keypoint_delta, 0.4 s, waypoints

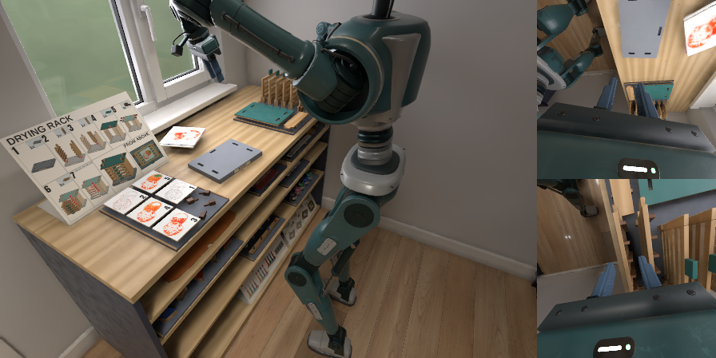R 231 475 1476, -12 97 -21, -87 0 49, 42. L -171 296 948, 27 94 21, -61 0 79, 34. Base. Camera 654, -1 60 80, 100 2 0

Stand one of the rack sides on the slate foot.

R500499499499501500499501500 L500500499499500500500500500 B509488489
